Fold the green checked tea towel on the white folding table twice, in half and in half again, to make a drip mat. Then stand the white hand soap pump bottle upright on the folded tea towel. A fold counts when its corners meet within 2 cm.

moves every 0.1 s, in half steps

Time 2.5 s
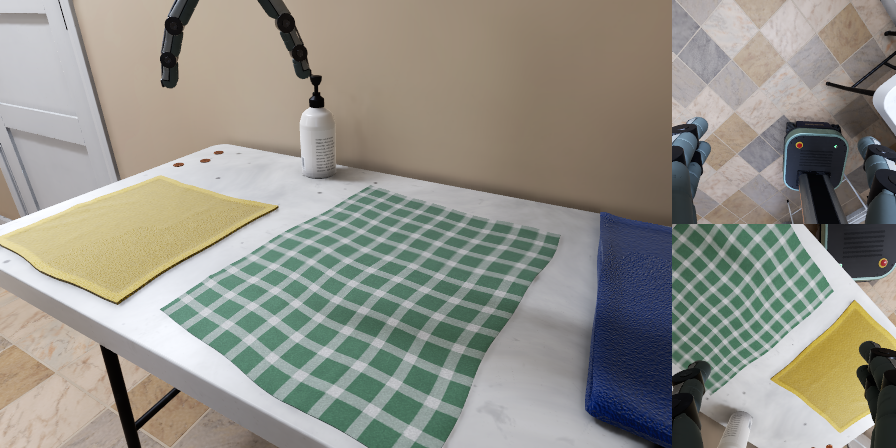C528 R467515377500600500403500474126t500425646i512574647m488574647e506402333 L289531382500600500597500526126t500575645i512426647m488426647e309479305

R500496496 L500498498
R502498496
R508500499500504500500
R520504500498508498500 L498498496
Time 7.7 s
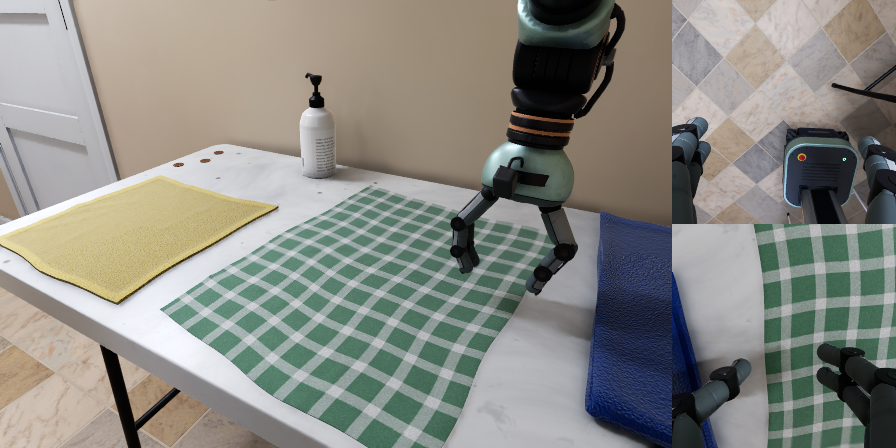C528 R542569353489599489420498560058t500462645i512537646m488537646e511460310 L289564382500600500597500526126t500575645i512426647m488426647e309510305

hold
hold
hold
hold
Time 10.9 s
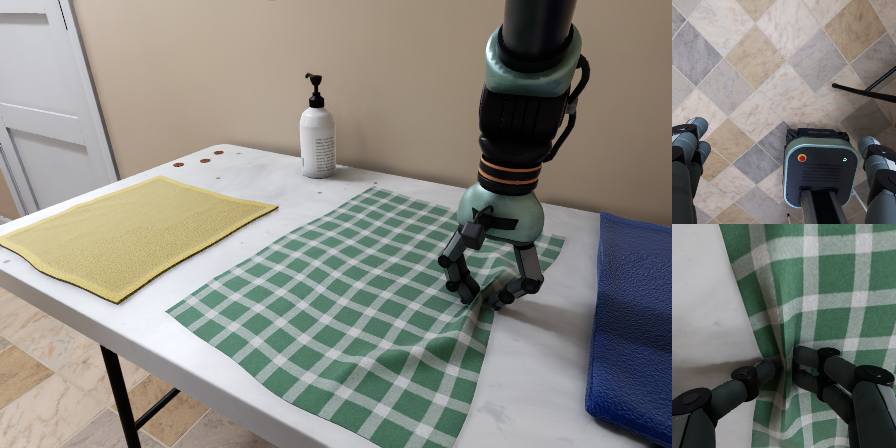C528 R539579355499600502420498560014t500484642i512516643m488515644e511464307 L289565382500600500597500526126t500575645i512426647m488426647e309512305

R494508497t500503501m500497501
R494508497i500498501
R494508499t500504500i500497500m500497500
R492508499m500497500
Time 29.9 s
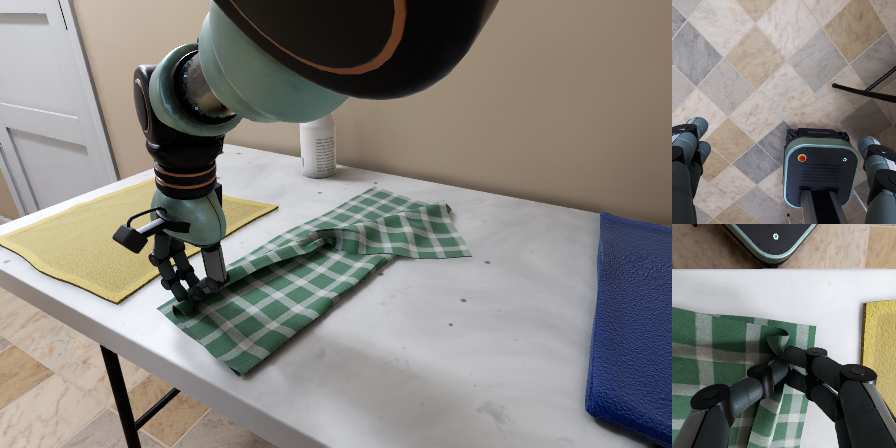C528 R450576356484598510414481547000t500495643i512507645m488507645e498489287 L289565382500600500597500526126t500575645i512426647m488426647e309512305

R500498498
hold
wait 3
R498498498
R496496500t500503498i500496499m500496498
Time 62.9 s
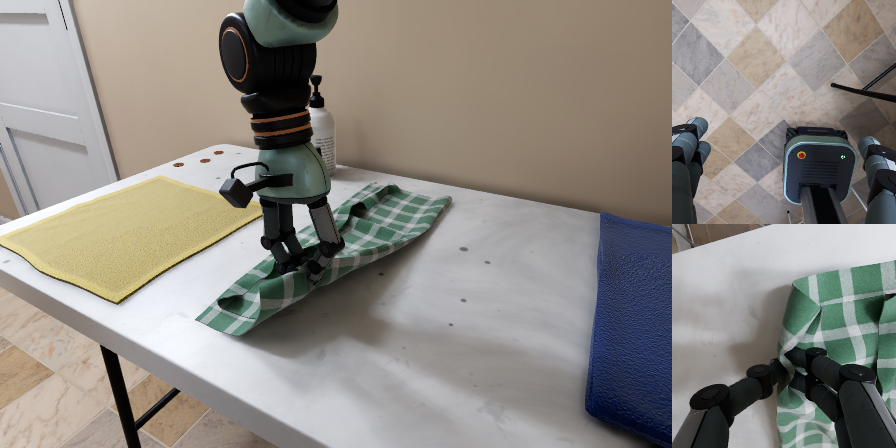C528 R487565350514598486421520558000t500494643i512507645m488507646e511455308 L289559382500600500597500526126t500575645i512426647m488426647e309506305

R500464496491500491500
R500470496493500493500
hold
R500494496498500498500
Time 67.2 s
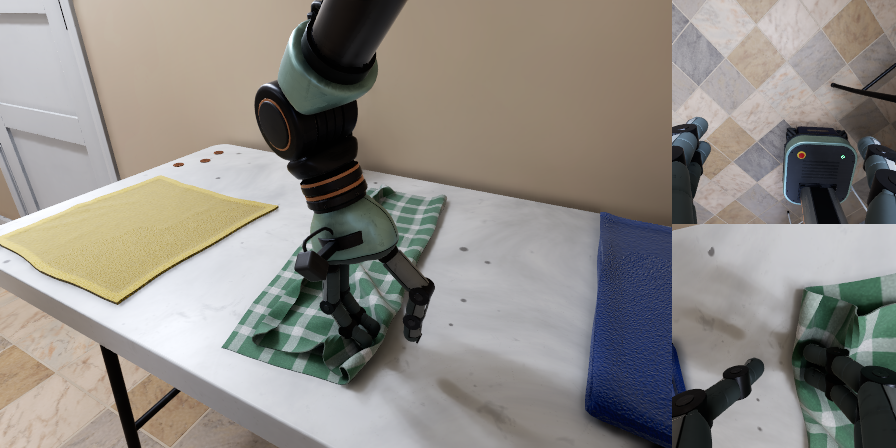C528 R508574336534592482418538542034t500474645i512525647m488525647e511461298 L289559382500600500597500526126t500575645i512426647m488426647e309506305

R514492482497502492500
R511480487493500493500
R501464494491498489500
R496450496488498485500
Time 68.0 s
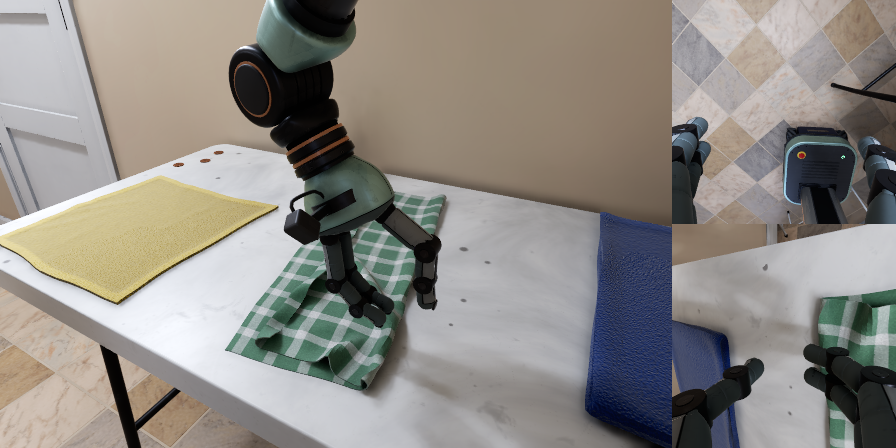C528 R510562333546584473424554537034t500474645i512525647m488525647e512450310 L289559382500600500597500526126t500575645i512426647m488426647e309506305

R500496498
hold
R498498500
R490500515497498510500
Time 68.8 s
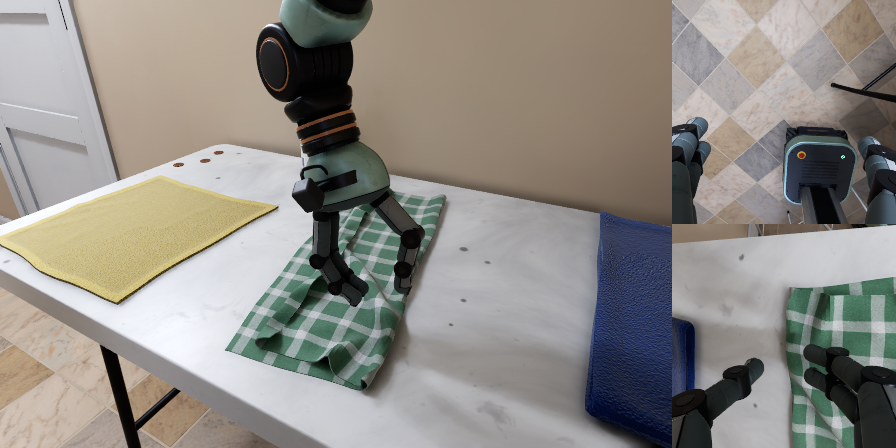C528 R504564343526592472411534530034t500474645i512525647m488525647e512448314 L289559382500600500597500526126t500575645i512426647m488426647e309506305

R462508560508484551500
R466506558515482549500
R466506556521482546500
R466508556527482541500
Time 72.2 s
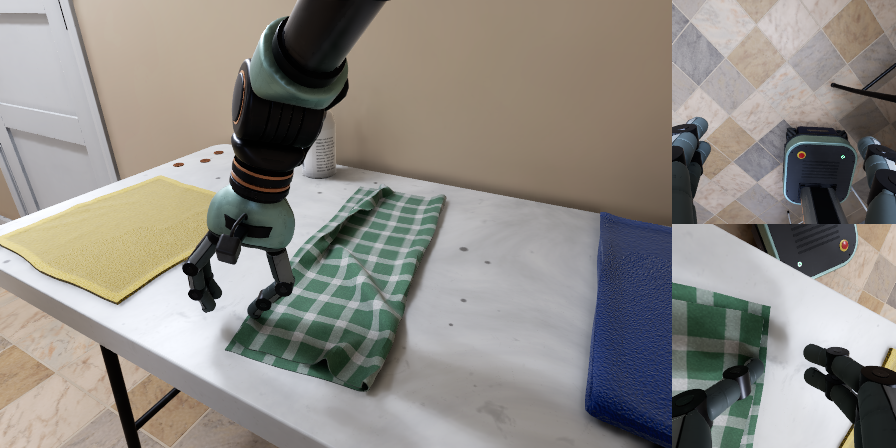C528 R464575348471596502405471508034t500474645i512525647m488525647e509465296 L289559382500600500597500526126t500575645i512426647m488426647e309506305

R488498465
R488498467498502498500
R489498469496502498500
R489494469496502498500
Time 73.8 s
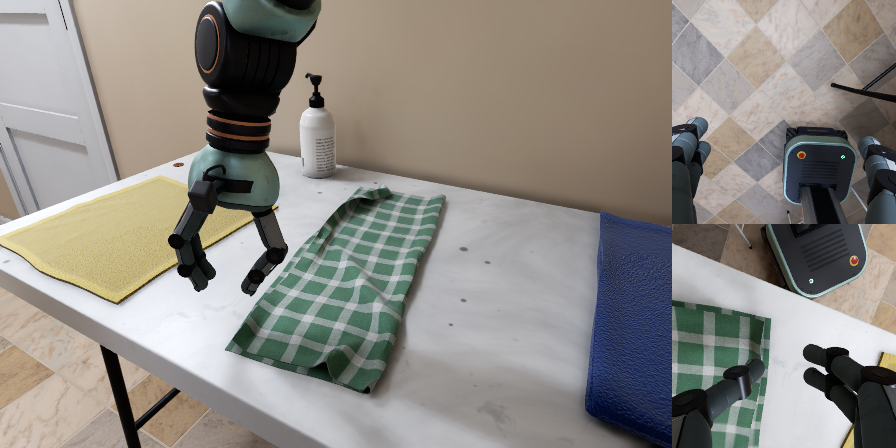C528 R465564349482598491402483514032t500475645i512524646m488524646e512449313 L289559382500600500597500526126t500575645i512426647m488426647e309506305

R539488578504522498500t500503499i500497499m500498499
R543488580506522499500t500500501i500499500m500499500
R543488584508524501500t500502500i500498500m500498500
R544486586510524503500t500500501i500500501m500499501
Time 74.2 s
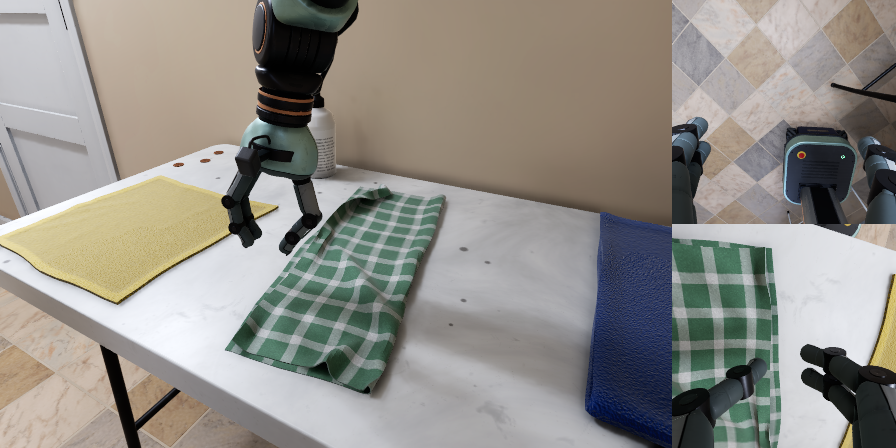C528 R474562367481598498407482531028t500477645i512522646m488522646e511455311 L289559382500600500597500526126t500575645i512426647m488426647e309506305

R544486586510524503500t500503499i500498500m500498500
R543488584510524503500t500501500i500500501m500501500
R543488584513524505500m500499500
R543488584513524505500i500499500
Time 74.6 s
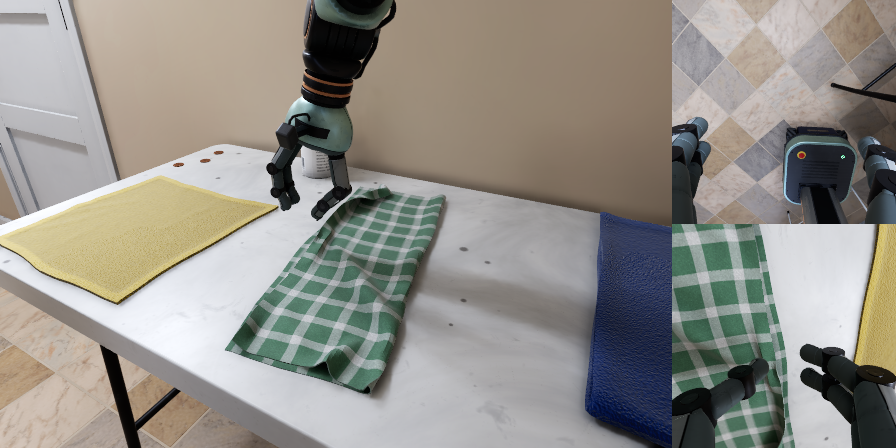C528 R484560386478597509414476545027t500478645i512522647m488522646e508465311 L289559382500600500597500526126t500575645i512426647m488426647e309506305

R538488574513522505500
R531490565510520503500
R523492546508514501500
R515494531506510501500
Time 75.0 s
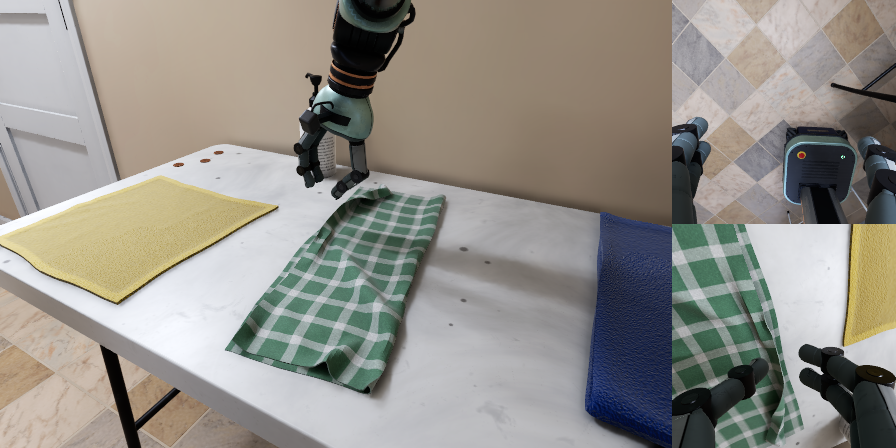C528 R491559400477596518421470554026t500478645i512521647m488521646e503473314 L289559382500600500597500526126t500575645i512426647m488426647e309506305

R508494515
hold
hold
hold
R500498496
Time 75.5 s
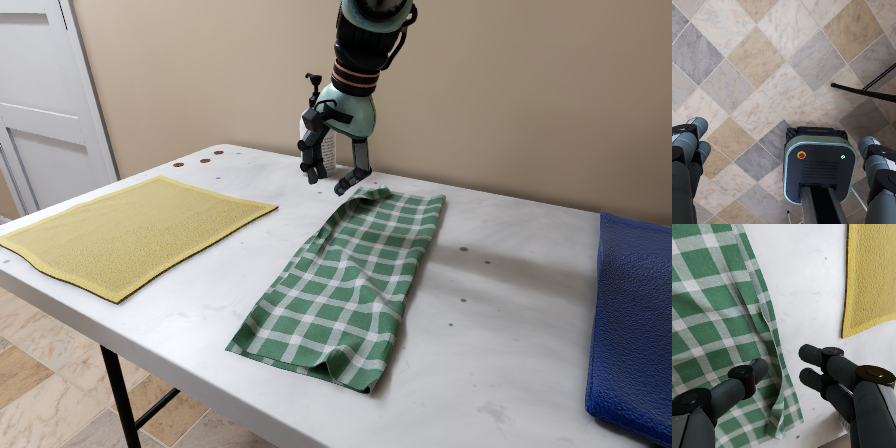C528 R491558401477595519422470555026t500478645i512521647m488521646e502475315 L289559382500600500597500526126t500575645i512426647m488426647e309506305

R500508496e500512500 L498510498e500508502
R500524498e498528500 L498526498e500524502
R498538498e498542500 L500538498e500538502
R498540498e498546500 L500540500e500542502
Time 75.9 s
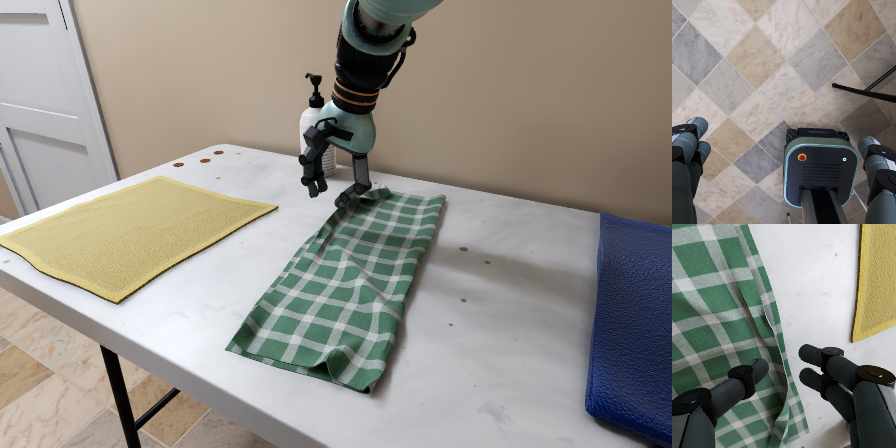C528 R491565401477595520422470555026t500478645i512521647m488521646e502480315 L289565382500600500597500526126t500575645i512426647m488426647e309511305

R498534498e502538500 L500534498e500538502
R500520498e502524500 L498522498e500526502
hold
hold
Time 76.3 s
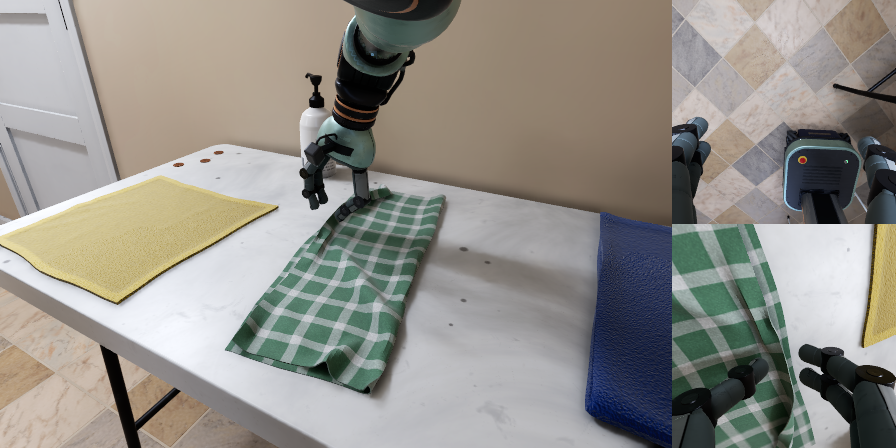C528 R492569401477595520422470555026t500478645i512521647m488521646e503485315 L289569382500600500597500526126t500575645i512426647m488426647e309517305

hold
hold
R498514504498500500500 L500498498
R499528512494498503500
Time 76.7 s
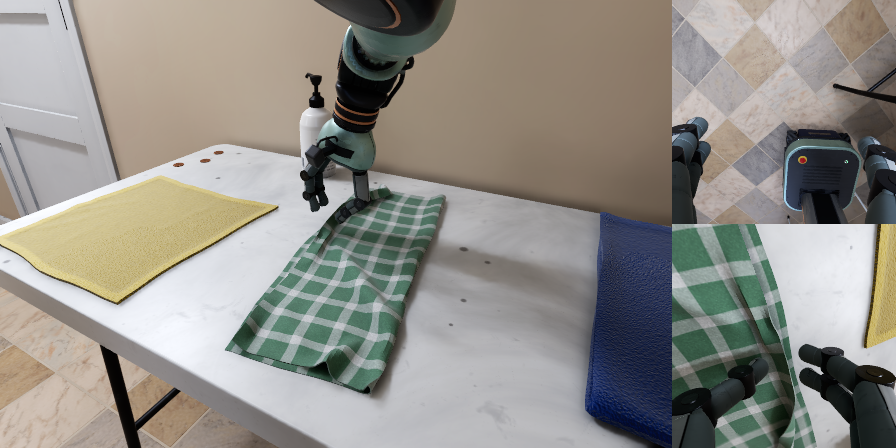C528 R492571402476595518422470555026t500478645i512521647m488521646e501487315 L289569382500600500597500526126t500575645i512426647m488426647e309517305

R496528521
R495516529498500500500
R495506531
R496500533502500500500
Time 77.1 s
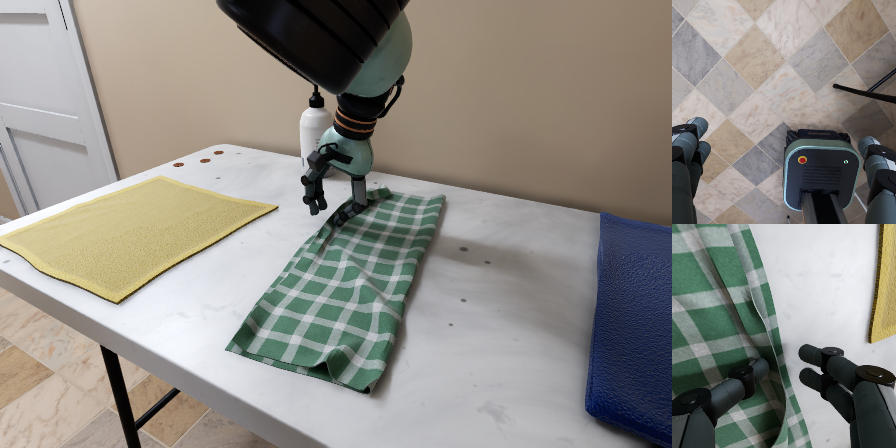C528 R491575409475595516422470555026t500478645i512521647m488521646e493496323 L289569382500600500597500526126t500575645i512426647m488426647e309517305

R498498534
R500496534
R501496532504500498500
R505498532504502498500
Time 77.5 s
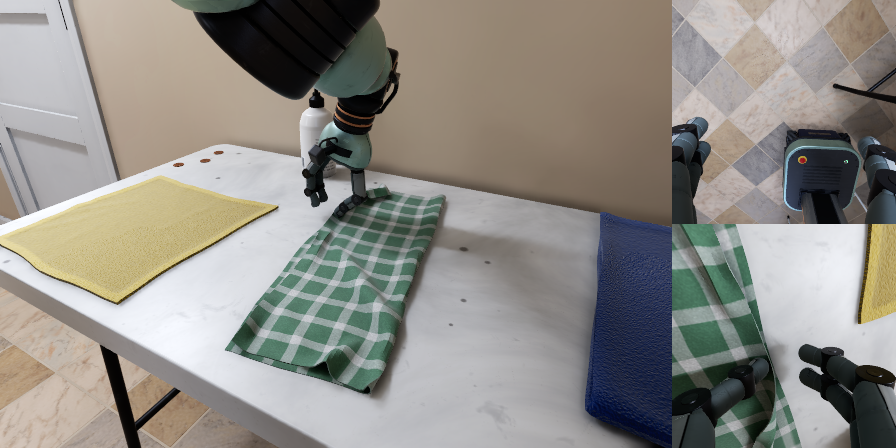C528 R491575416476595518422470554026t500478645i512521647m488521646e487498330 L289569382500600500597500526126t500575645i512426647m488426647e309517305

R509498531504502498500
R512496533506502495500
R512496533505504493500
R512496533506504495500
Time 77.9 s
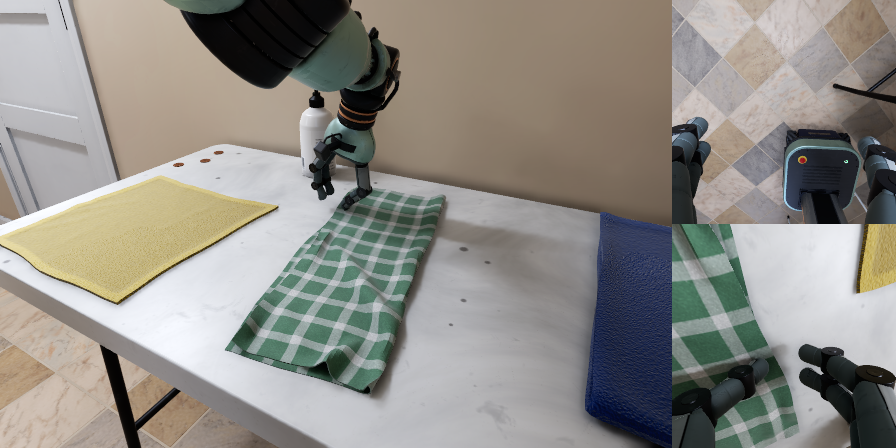C528 R494575424479595522422470555026t500478645i512521647m488521646e482497338 L289569382500600500597500526126t500575645i512426647m488426647e309517305

R509496529506502495500
R507498523504502496500
R504498514502502496500
hold
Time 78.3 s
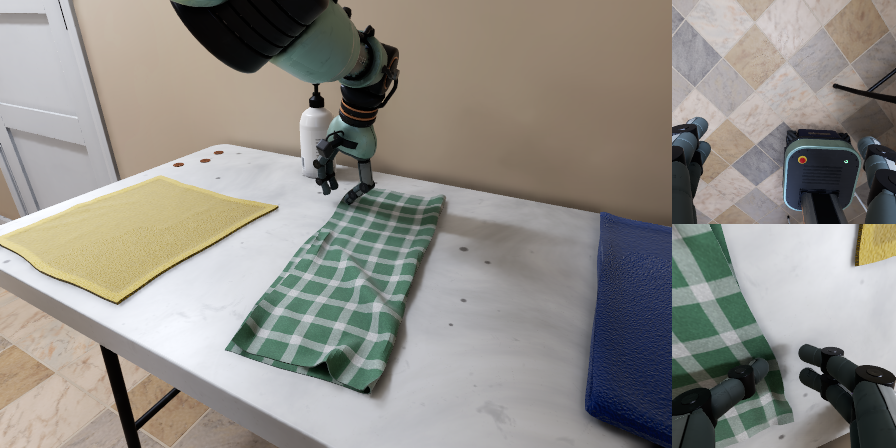C528 R496575429481595524422471556026t500478645i512521647m488521646e478495344 L289569382500600500597500526126t500575645i512426647m488426647e309517305

R500496496
R500496496
R500494496t500499500i500501500m500501500
R497476494500498502500
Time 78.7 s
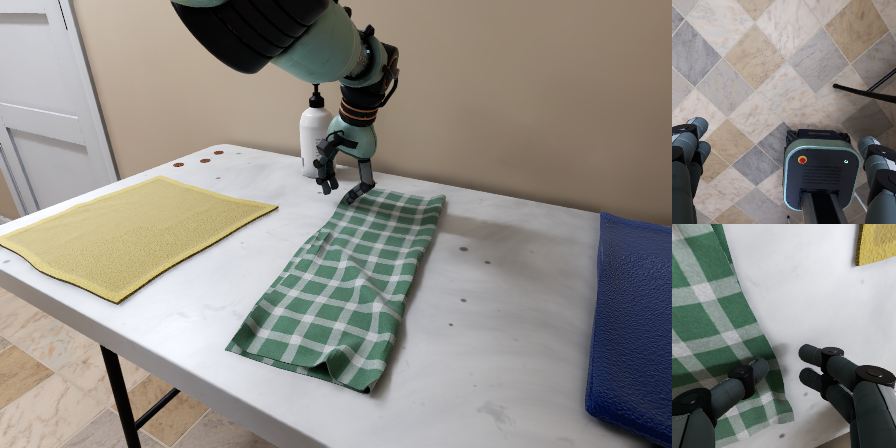C528 R496574429481595524422471556027t500478645i512521647m488521646e478495344 L289569382500600500597500526126t500575645i512426647m488426647e309517305

R495456489498498502500t500498500i500502500m500502500
R491446477494502505500
R490448461490508505500t500498500i500503500m500502500
R485462437484520504500i500502500
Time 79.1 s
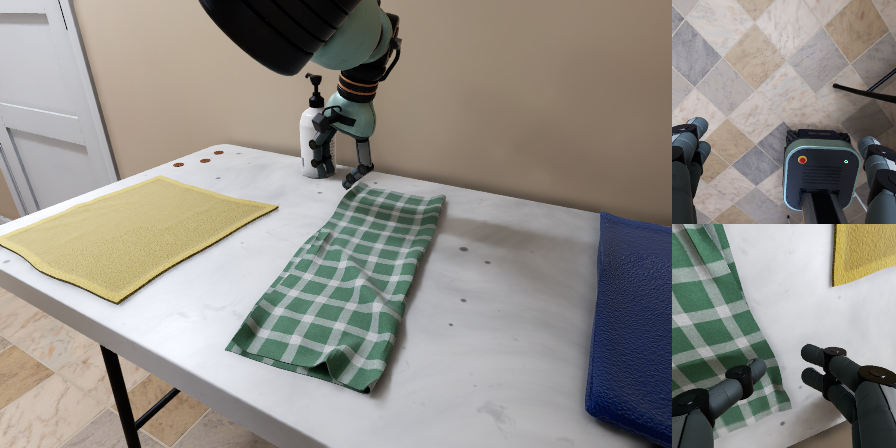C528 R494564422480596519425472560031t500476645i512524647m488523647e486495336 L289569382500600500597500526126t500575645i512426647m488426647e309517305

R481482416480530504500t500498500i500502500m500502500
R480494410480534500500m500502500
R480498412481536496500t500498500i500502500m500502500
R480498412483536494500m500502500
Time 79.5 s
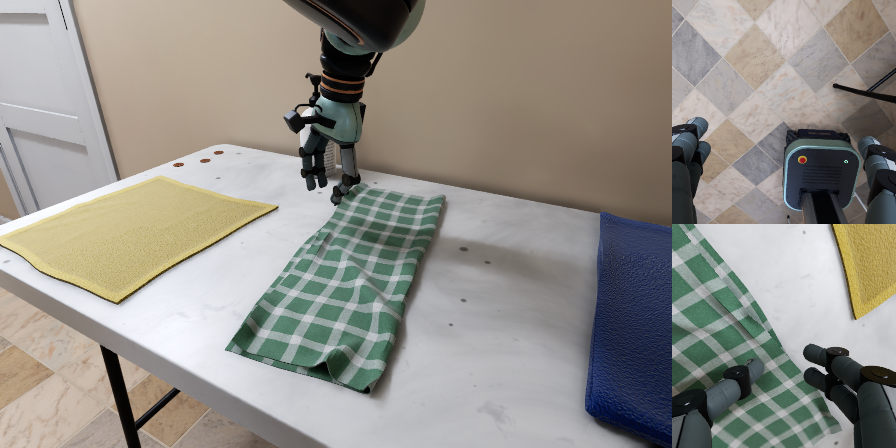C528 R490564403485598510443483581035t500474645i512525647m488525647e498490321 L289569382500600500597500526126t500575645i512426647m488426647e309517305

R480498414485536492500t500498500i500502500m500502500
R478498414485536490500t500498500i500502500
R479500416485536488500t500498500i500502500m500502500
R481500420484534486500
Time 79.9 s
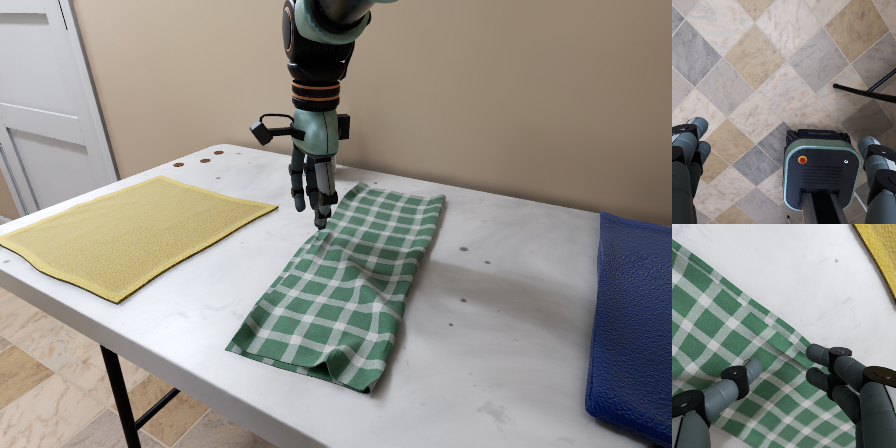C528 R486564385496600501466497594039t500471645i512528647m488527647e507476314 L289569382500600500597500526126t500575645i512426647m488426647e309517305

R481500422486534481500t500498500i500502500m500502500
R481500422488534479500
R481500418490534479500t500498500i500502500m500502500
R481500416492534479500
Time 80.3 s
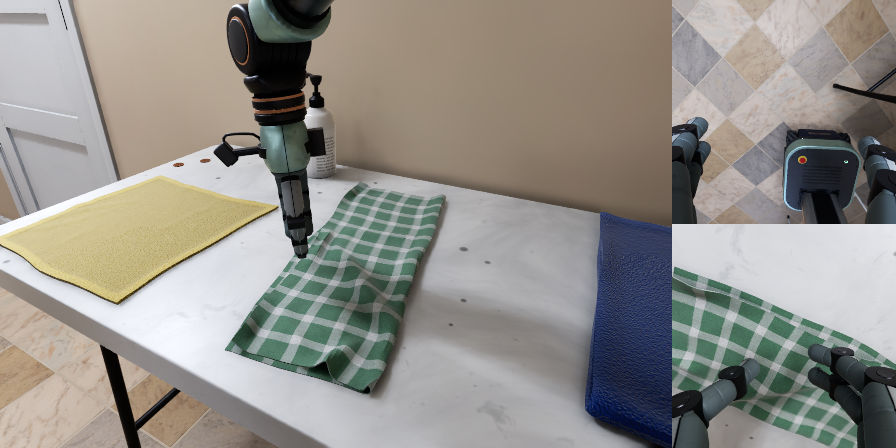C528 R482565367511599492491509599043t500470645i512529647m488529647e510466314 L289569382500600500597500526126t500575645i512426647m488426647e309517305

R481502416496536478500t500498500i500502500m500502500
R482502413500536480500m500502500
R482502409502536480500t500498500i500502500m500502500
R480504414506534483500
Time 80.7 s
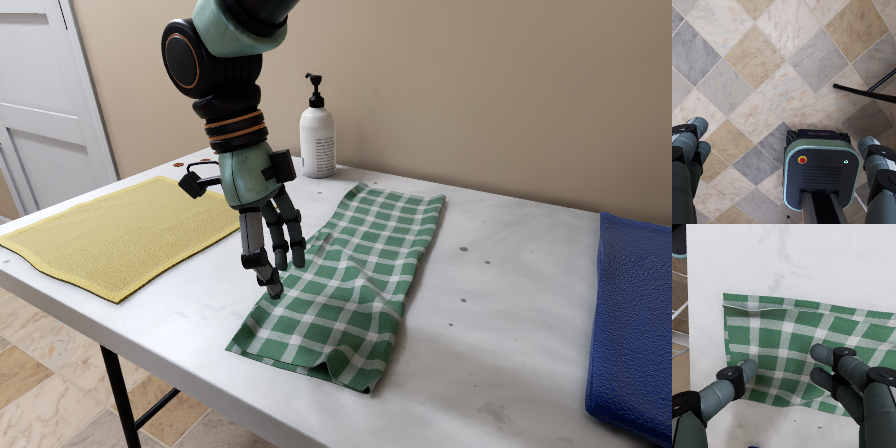C528 R478566349523597488519508598046t500468645i512531647m488531647e511462313 L289569382500600500597500526126t500575645i512426647m488426647e309517305

R481504420508532485500t500498500i500502500m500502500
R487500437507524489500
R491500457506516495500m500501500
R498498478502508498500
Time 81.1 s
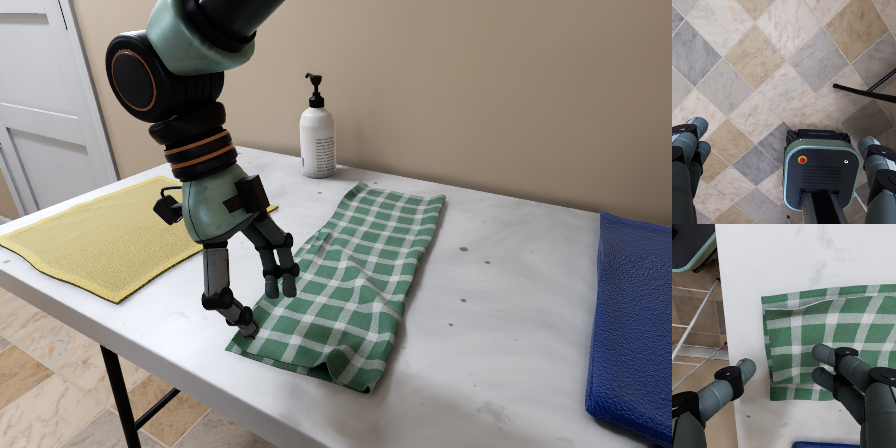C528 R475567337527596489534501594049t500466645i512532647m488532647e512462310 L289569382500600500597500526126t500575645i512426647m488426647e309517305

Re499504494
R500498498
hold
hold
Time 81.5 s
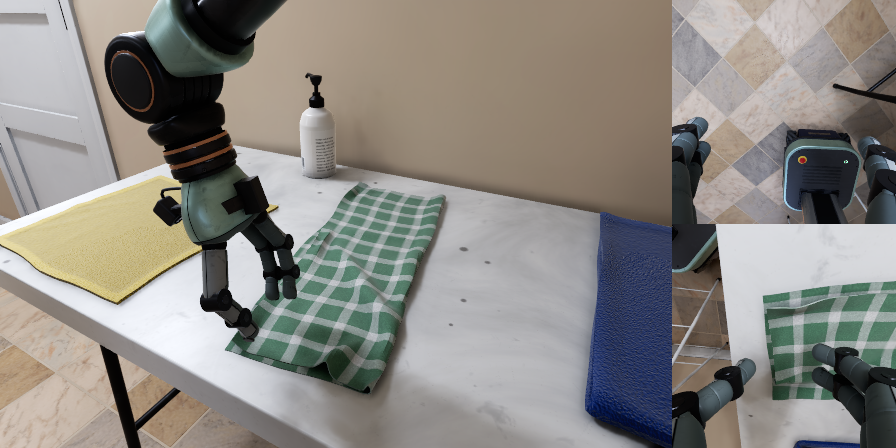C528 R476567337528595489534501594049t500466645i512532647m488532647e512463308 L289569382500600500597500526126t500575645i512426647m488426647e309517305

R500512498503500506500
R500526498505500511500
R502532498508500515500
R502532498508498515500
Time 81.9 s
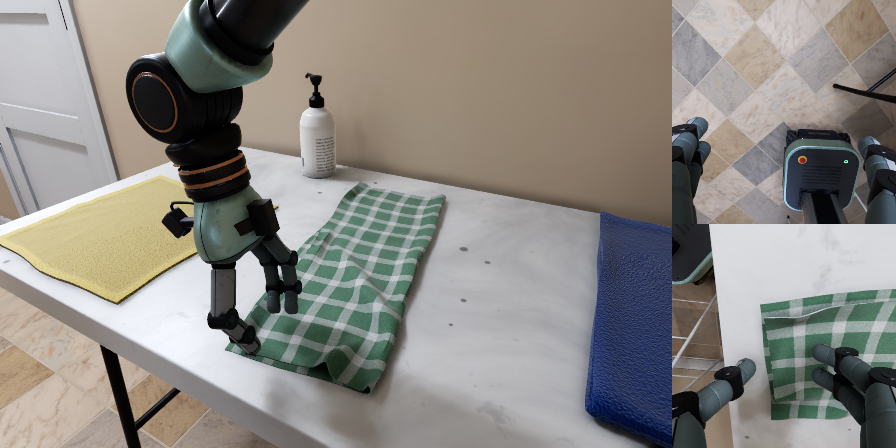C528 R476573337519598493534500594049t500466645i512533647m488532647e512460310 L289569382500600500597500526126t500575645i512426647m488426647e309517305

R500528498505498513500
R500522498503500512500
R502518496505502510500
R500516498505502510500i500499500
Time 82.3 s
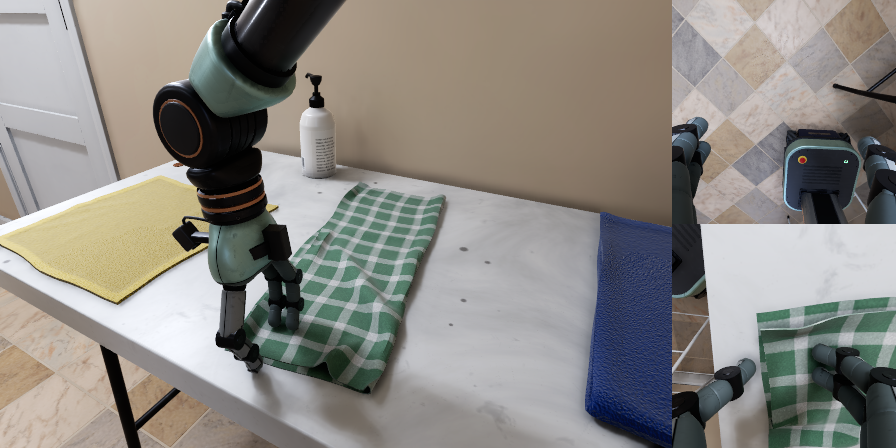C528 R476578337511599497534499594049t500466645i512532646m488532647e512461307 L289569382500600500597500526126t500575645i512426647m488426647e309517305

R500510500505500506500t500504500i500497500m500497500
R502508500502500504500t500508499i500494501m500494499
R506508501t500512498i500492500m500491498
R506508503t500508499i500494500m500495499
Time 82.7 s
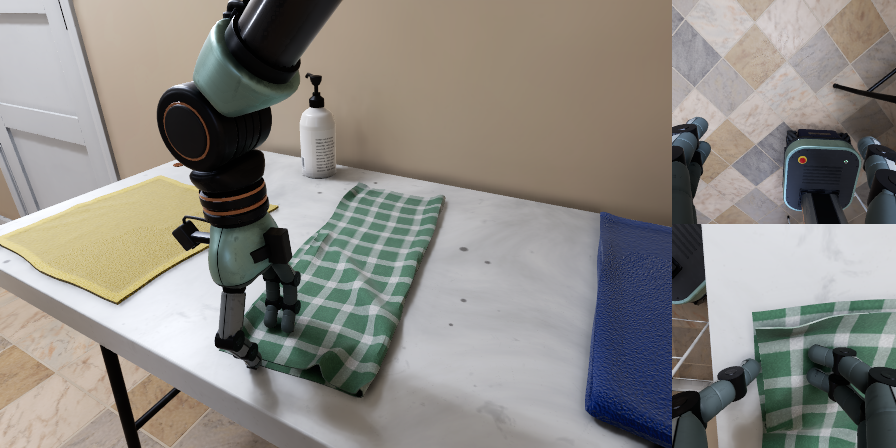C528 R475578338509600498534499594038t500472644i512528644m488526645e512459310 L289569382500600500597500526126t500575645i512426647m488426647e309516305

R508506503t500510498i500492500m500494499 L502498500
R508506501502500498500t500508499i500493500m500495499
R508504501m500495499
R508504501t500506500i500495501m500496500
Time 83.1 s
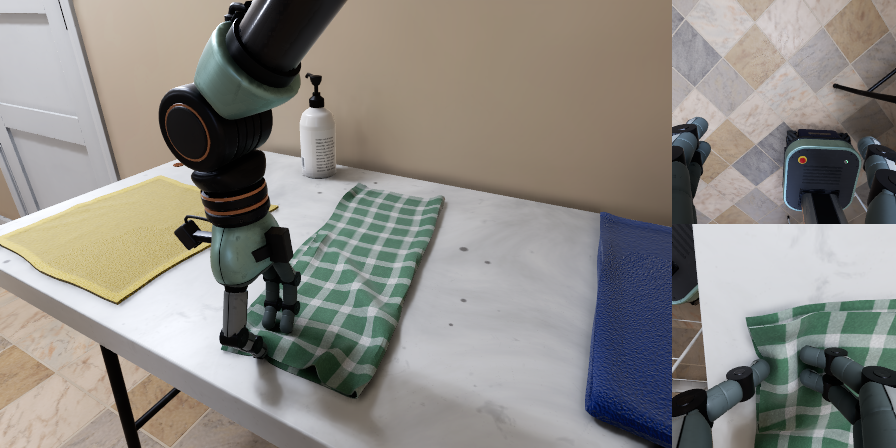C528 R475578339509600499534498594024t500480642i512521643m488521644e512460308 L289569382500600500597500526126t500575645i512426647m488426647e309517305

R508504501502500500500t500505500i500496501m500496500
R508504501t500505500i500496501m500496500
R508504501t500504500i500496501m500496500
R508502503502502498500t500504500i500496501m500496500
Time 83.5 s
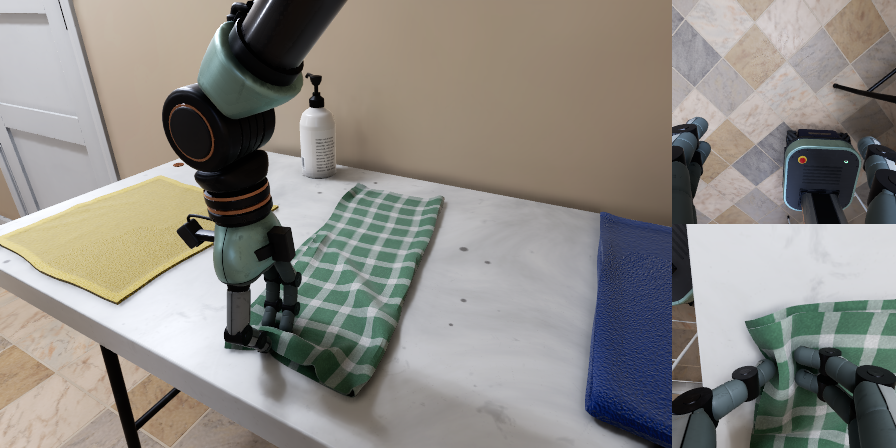C528 R476578340509600500534497594014t500485642i512516643m488516644e512460309 L289569382500600500597500526126t500575645i512426647m488426647e309517305

R508502501i500497501
R508502501t500503500i500497501m500497500
R508502501502500498500t500503500m500497500
R508502501t500503500i500498501
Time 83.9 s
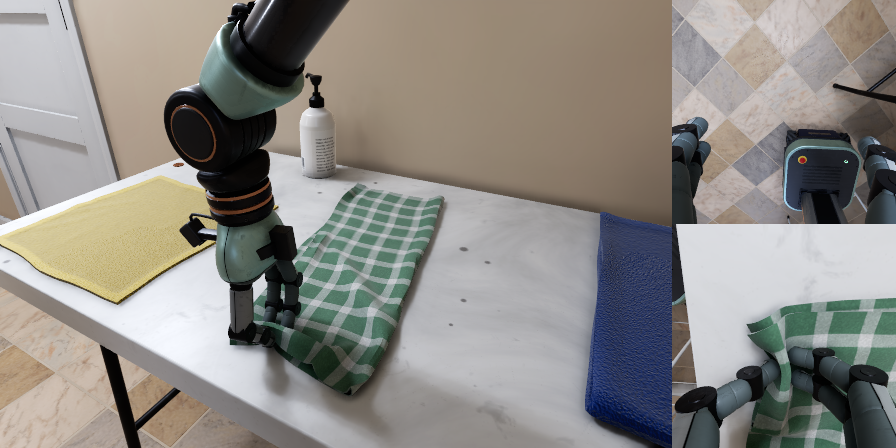C528 R476578341509600501534495594006t500488641i512511643m488512644e512460309 L289569382500600500597500526126t500575645i512426647m488426647e309517305

R508502501t500503500i500499501m500498500
R506502501502500498500i500499501m500498500
R506502501t500502501i500499502m500498500
R506502501
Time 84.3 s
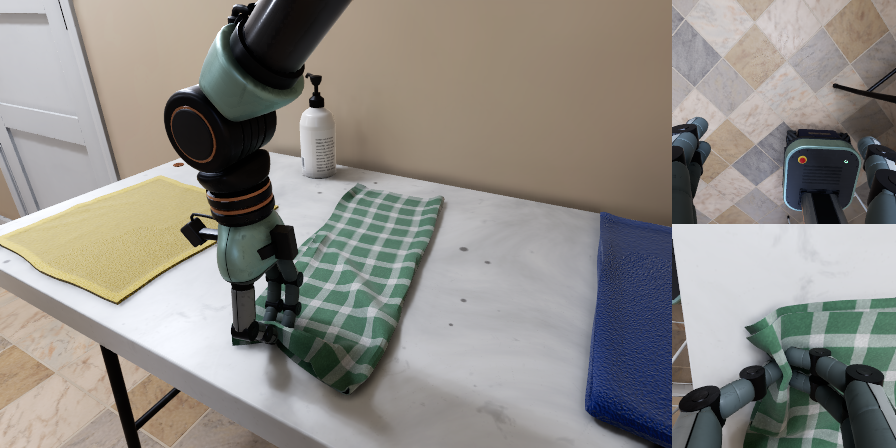C528 R476578341510599502534494594002t500491642i512509643m488510644e512461308 L289569382500600500597500526126t500575645i512426647m488426647e309517305

R508502503502500498500t500502500i500499501m500498500
R509502505t500503500i500499501m500498500
R509502505502500498500i500499501m500497500
Rt500503500
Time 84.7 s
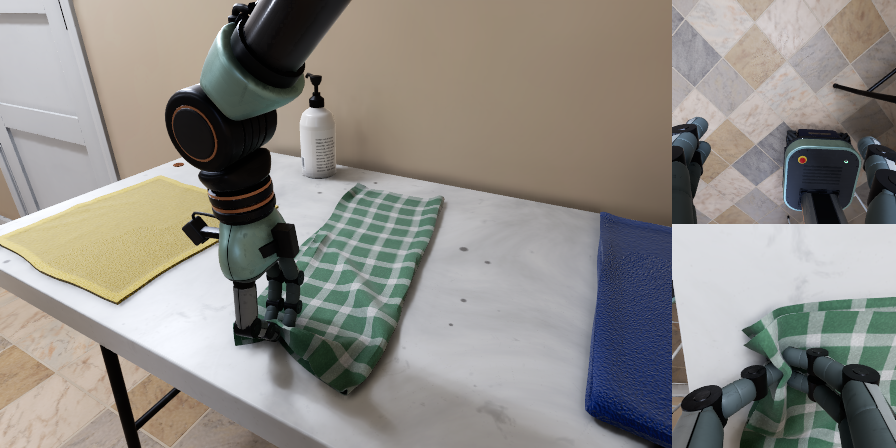C528 R477578342510599503534493594000t500491642i512507643m488508645e512461308 L289569382500600500597500526126t500575645i512426647m488426647e309517305

Rt500504499m500497499
R506504501i500498500
hold
hold
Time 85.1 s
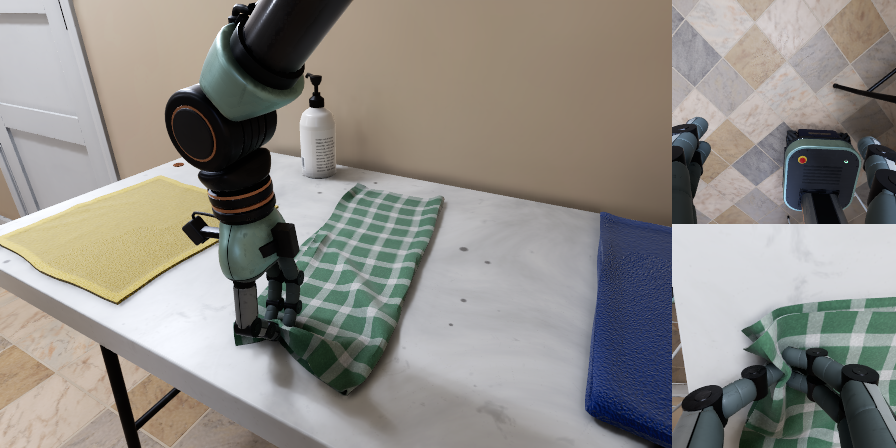C528 R477578342511599503534493594000t500491642i512507643m488508644e512461307 L289569382500600500597500526126t500575645i512426647m488426647e309517305

hold
R506486497495502492500
R504468496488502483500
R495448492484502480500t500504499m500497499
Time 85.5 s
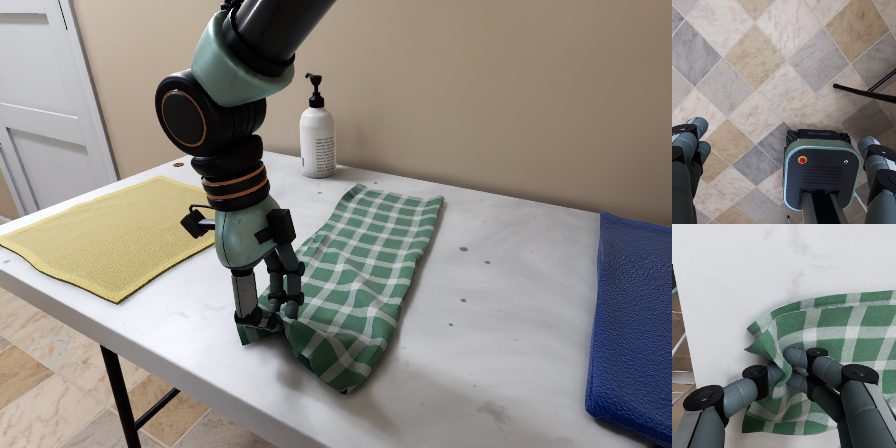C528 R477574342518598497535496594000t500492642i512508644m488508644e512461310 L289569382500600500597500526126t500575645i512426647m488426647e309517305

R493436493483500478500e496482537
R501430506483500478500t500501500i500499500m500499500e495486531
R507432523486502479500t500502500i500498500m500498500e496500515
R515436541488502485500i500499500m500499500e496492521
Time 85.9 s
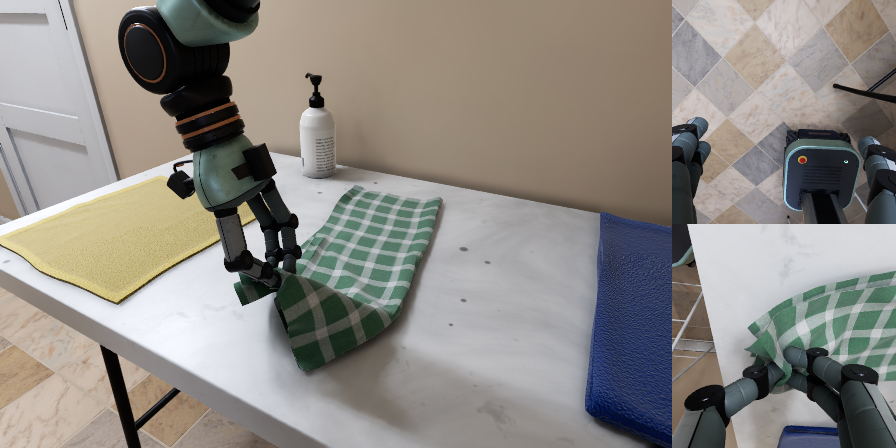C528 R478560345532594486535502594000t500492643i512508645m488508645e511457317 L289569382500600500597500526126t500575645i512426647m488426647e309517305

R520444552489504491500t500503499i500497499m500497499e497504510
R524444558487502495500i500498499m500498499e497496512
R522446554488502499500t500501500i500498500m500498500e497506506
R522444556489502505500t500500501i500500501m500499500e497498512
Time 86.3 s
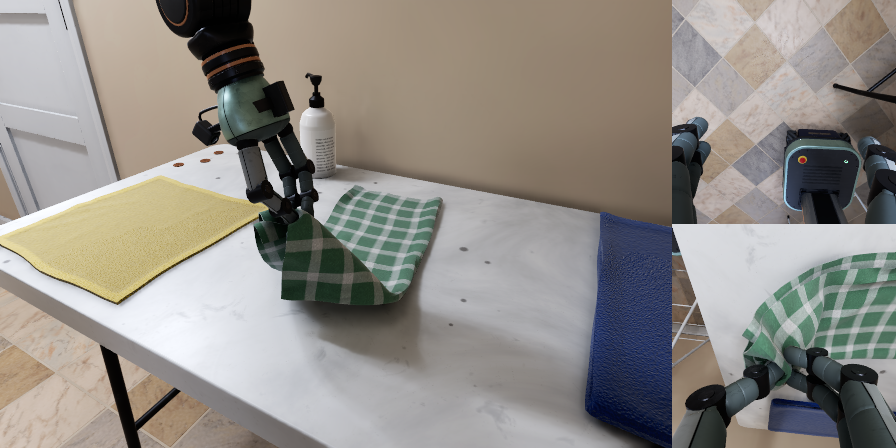C528 R483549358534591477537510592000t500492643i512508645m488508645e511457320 L289569382500600500597500526126t500575645i512426647m488426647e309517305

R522444556489504509500i500499500e497508506
R522446552491504511500t500501500i500499500e497504508
R521452548493504513500t500502499i500498499m500498499e496516504
R518460538495502511500i500498500m500498500e496516500
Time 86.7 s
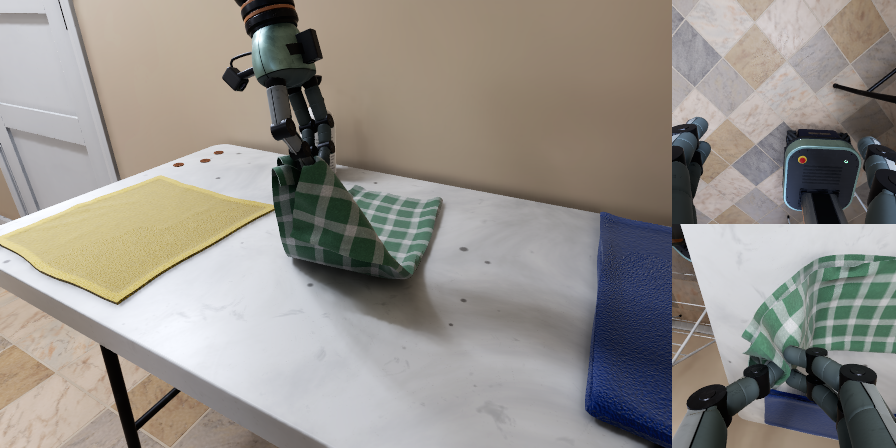C528 R487538370524592470538519590000t500492644i512508645m488508645e510458321 L289569382500600500597500526126t500575645i512426647m488426647e309517305

R510474521497500508500e498512502
R505486510e498506498
R500492500e500506496
Re500504496
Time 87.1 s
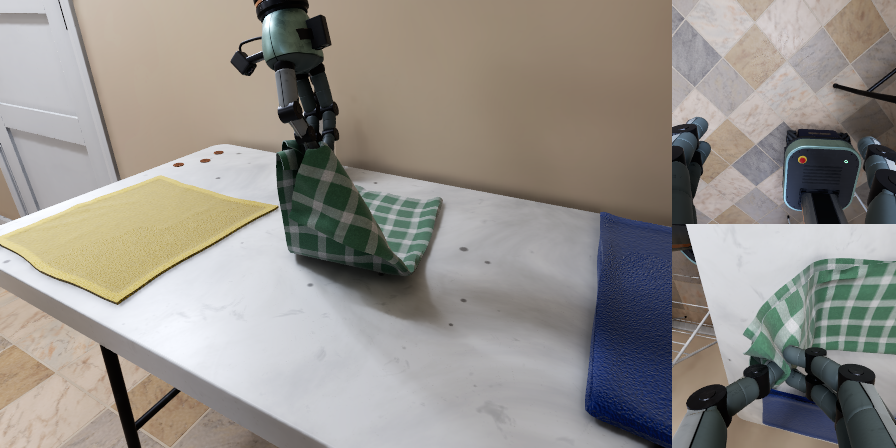C528 R488536372522593469538521590000t500492644i512507646m488508646e510459322 L289569382500600500597500526126t500575645i512426647m488426647e309517305

hold
hold
hold
R502498496
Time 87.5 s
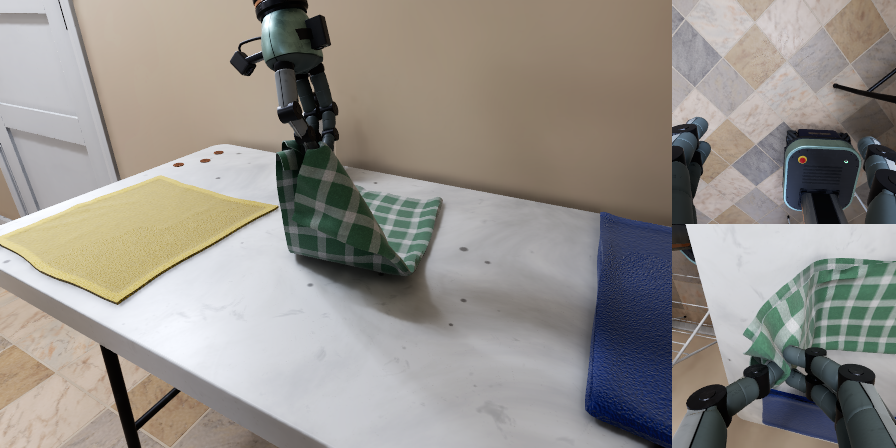C528 R488536372522593469538521590000t500492644i512507646m488508646e510459322 L289569382500600500597500526126t500575645i512426647m488426647e309517305

R501498494
hold
hold
hold
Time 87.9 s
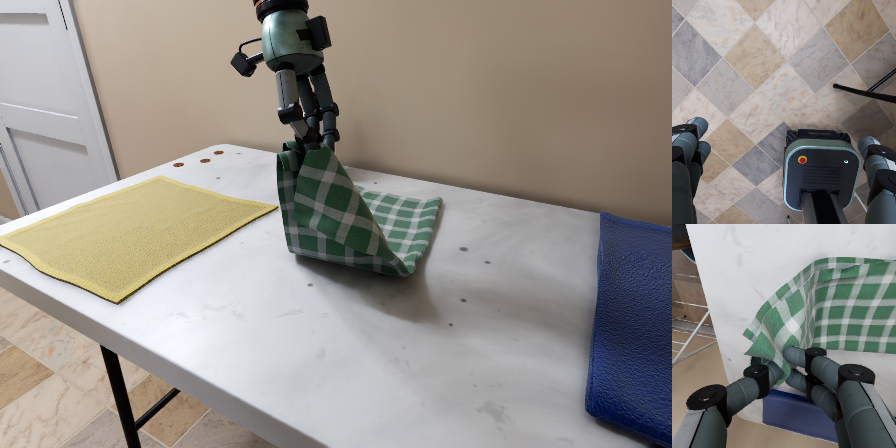C528 R488536372522592469538521590000t500492644i512507646m488508646e510458322 L289569382500600500597500526126t500575645i512426647m488426647e309517305

hold
hold
hold
R506496515507500505500
R514496537511500509500
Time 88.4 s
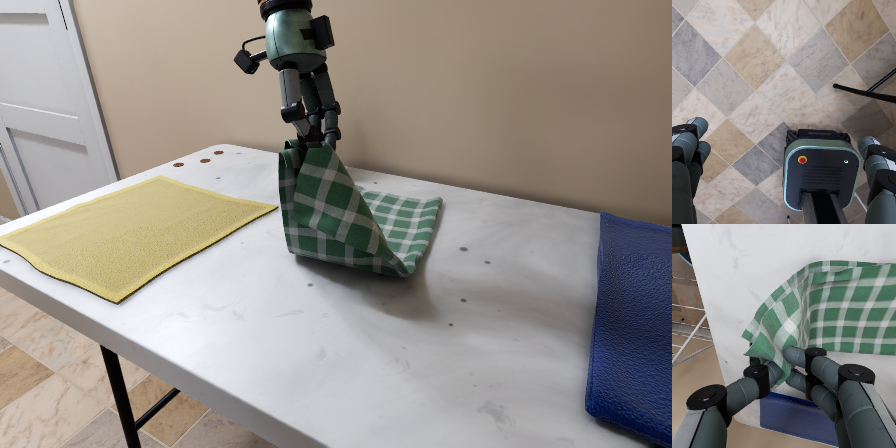C528 R489536375520594472537519591000t500492644i512507646m488508646e510456323 L289569382500600500597500526126t500575645i512426647m488426647e309517305

R520496554516500514500
R524498568520500518500t500503499i500498499m500498499
R526500572522498518500t500502499
R524508568522498516500t500503499
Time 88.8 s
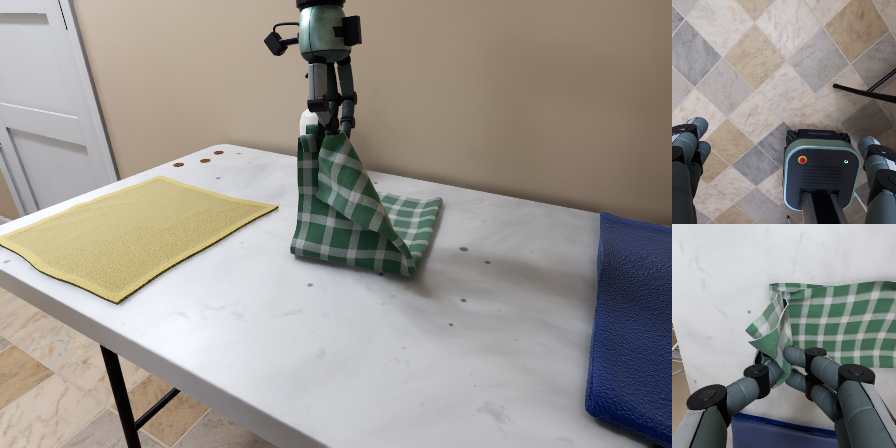C528 R494536390507599485535511593000t500492644i512507646m488507646e509464322 L289569382500600500597500526126t500575645i512426647m488426647e309517305

R523524562523500512500t500504499i500497499m500497499
R520544556523500510500t500505498i500496498
R520554552521500506500t500506498i500495498m500495498
R520554550519500504500t500507497i500494498m500494498
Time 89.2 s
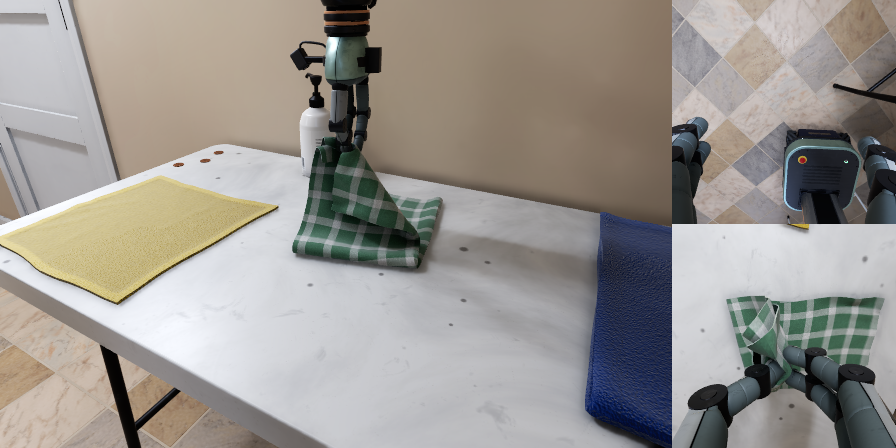C528 R499546403500600500535500594000t500492644i512507646m488507646e504478323 L289569382500600500597500526126t500575645i512426647m488426647e309517305

R518556550518500500500i500493497
R518558550518500498500t500508496m500493497
R518554550516500496500
R518554550513500495500
